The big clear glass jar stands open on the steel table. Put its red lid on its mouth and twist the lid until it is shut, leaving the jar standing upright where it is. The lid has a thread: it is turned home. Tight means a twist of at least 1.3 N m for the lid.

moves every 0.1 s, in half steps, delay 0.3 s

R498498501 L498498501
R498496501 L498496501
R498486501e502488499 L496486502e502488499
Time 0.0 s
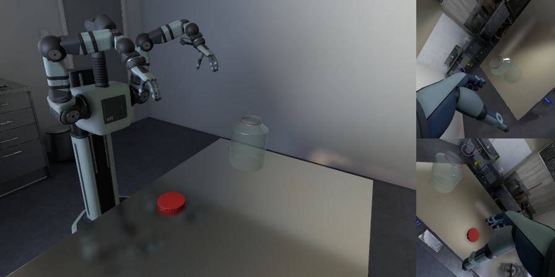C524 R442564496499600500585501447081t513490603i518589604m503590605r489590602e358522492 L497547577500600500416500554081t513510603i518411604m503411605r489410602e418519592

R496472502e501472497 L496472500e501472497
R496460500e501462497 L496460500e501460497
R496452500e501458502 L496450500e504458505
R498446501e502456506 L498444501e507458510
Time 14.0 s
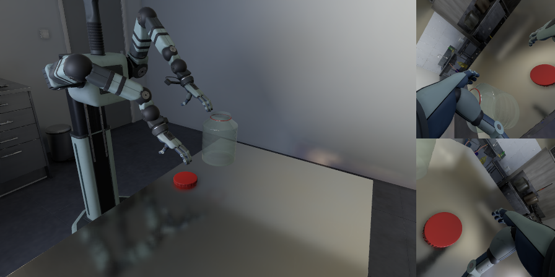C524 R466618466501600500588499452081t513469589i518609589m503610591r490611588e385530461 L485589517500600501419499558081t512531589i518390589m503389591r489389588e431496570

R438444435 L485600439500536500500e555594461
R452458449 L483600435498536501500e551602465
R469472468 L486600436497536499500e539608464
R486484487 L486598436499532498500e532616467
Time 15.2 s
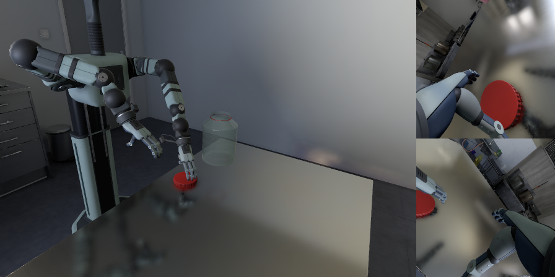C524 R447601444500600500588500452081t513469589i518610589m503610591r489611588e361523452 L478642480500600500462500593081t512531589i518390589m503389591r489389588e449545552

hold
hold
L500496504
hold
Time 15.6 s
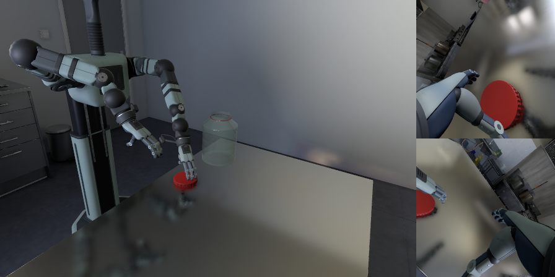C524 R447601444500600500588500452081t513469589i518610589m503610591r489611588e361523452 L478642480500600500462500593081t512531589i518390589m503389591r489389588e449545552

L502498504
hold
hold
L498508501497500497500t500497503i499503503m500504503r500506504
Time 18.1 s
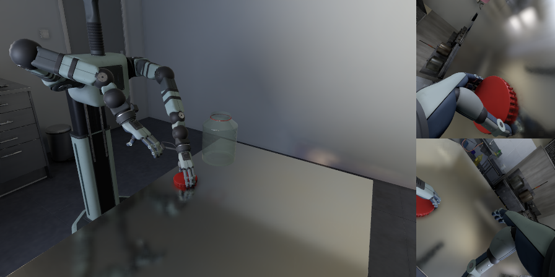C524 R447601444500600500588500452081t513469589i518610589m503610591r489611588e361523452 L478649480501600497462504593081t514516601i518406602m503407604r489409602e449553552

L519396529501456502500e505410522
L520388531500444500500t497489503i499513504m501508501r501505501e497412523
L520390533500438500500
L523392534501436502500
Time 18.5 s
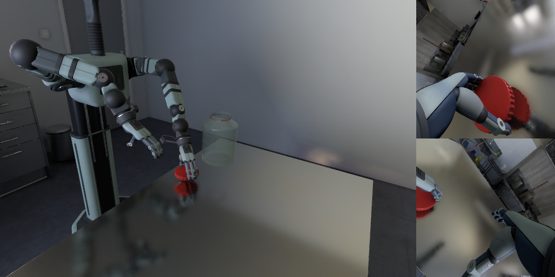C524 R447601444500600500588500452081t513469589i518610589m503610591r489611588e361523452 L481636482502600497452503588081t514515601i518406602m503407604r489409602e449537555

L526392535501436502500t496488503m501507501r501503501
L526392535501436502500i499511503r501505501
L526394537501436502500r501503501
L531398543501436502500
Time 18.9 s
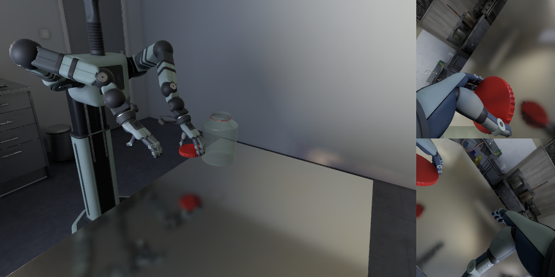C524 R447601444500600500588500452081t513469589i518610589m503610591r489611588e361523452 L486612489502600498418503557081t513516601i518407602m503408604r489410602e444520558

L537404552501436502500
L547418565501436502500
L554436577501436502500t499488502r501505501
L562460584501436502500
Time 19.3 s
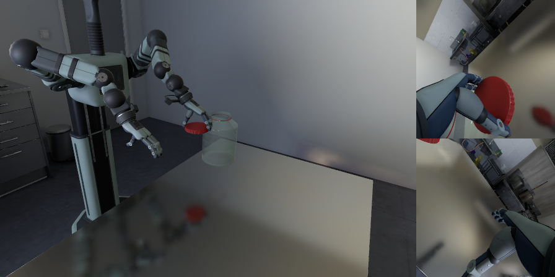C524 R447601444500600500588500452081t513469589i518610589m503610591r489611588e361523452 L492590497502600499401502513081t512516600i518407602m504407604r489409602e438512558

L566484589503436501500
L568500593503438501500t498491502i498512504
L563506591500444500500e526564480
L548504571500466500500e523538497
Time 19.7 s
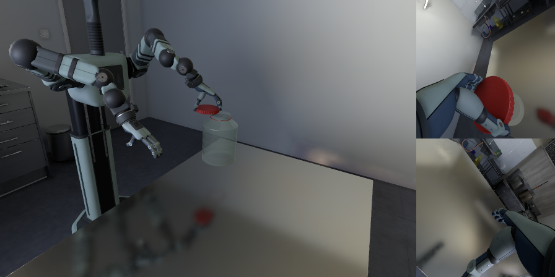C524 R447601444500600500588500452081t513469589i518610589m503610591r489611588e361523452 L505578514500600499406500465081t513515601i518406602m504407604r489409601e439517556

L530502550e519512509
L513500531
L502500514501500497500
hold
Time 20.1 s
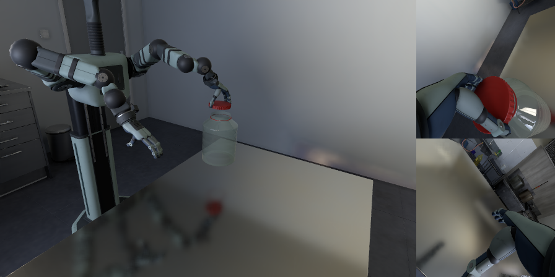C524 R447601444500600500588500452081t513469589i518610589m503610591r489611588e361523452 L517579530500600500423500437081t513515600i518406602m503407604r489409601e444524555

L498500501500500500500
L499500503
hold
L497500508
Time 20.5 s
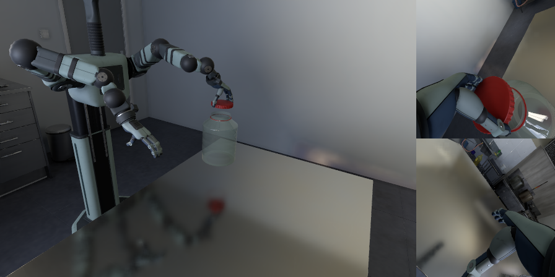C524 R446601444500600500588500452081t513469589i518610589m503610591r489611588e361523452 L518579532501600500423501437081t513515601i518407602m503407604r489409601e445524556

hold
L498512505503500501500
L499536503510500504500
L498546501514500507500t497491502m501508502
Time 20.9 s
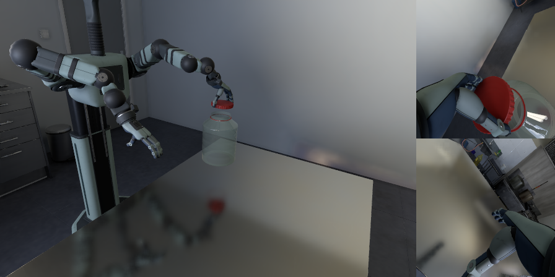C524 R447601444500600500588500452081t513469589i518610589m503610591r489611588e361523452 L518580532500600500423500437081t513515601i518406602m503407604r489409601e445524556

L497540499511502506500
L496526502506500504500
L496516506
L495510509
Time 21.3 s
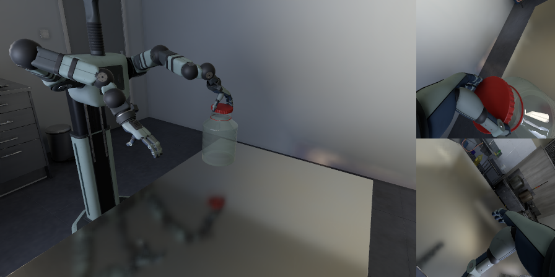C524 R447601444500600500588500452081t513469589i518610589m503610591r489611588e361523452 L518587532496600508423502437081t513516600i518407602m503407604r489409601e444534551

L494504511
L495500513
L493500514
L494506516497500499500
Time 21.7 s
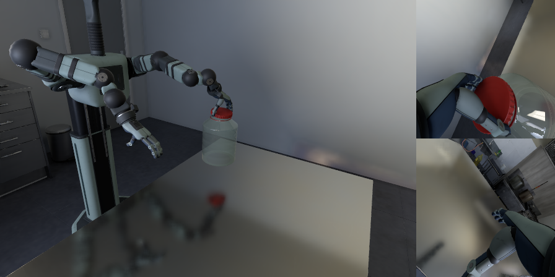C524 R447601444500600500588500452081t513469589i518610589m503610591r489611588e361523452 L518590532495599509423502437081t513516600i518407602m503407604r489409601e445536551

L494508516491500495500
L493508509488500492500
L496508506487500495500
L497510503490500498500t496492502r501508502
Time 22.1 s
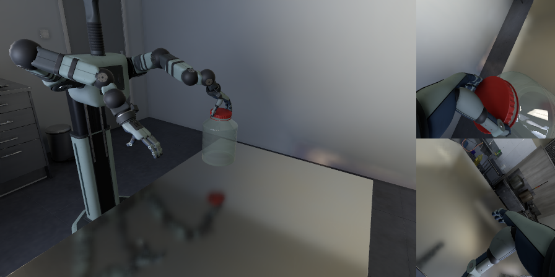C524 R447601444500600500588500452081t513469589i518610589m503610591r489611588e361523452 L517591533496600508423502437081t513516600i518407602m504407604r489409602e446530554

L498514501
hold
L498514501
hold
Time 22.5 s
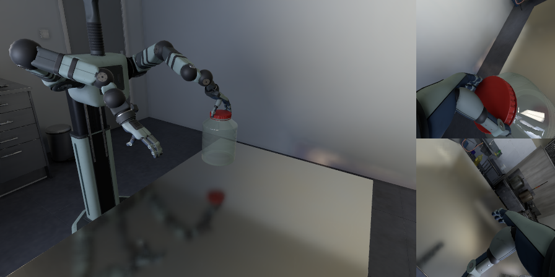C524 R446600444500600500588500452081t513469589i518610589m503610591r489611588e361523452 L517592533501600500423501436081t513516600i518407602m504407604r489410602e448526558

hold
L498514501499504503500t498488503i499514504m501509501r502508502
L499516503499514503500t498476504i499521504m501512501r502510502
L497518503500530504500t498474505i499522505m501513502
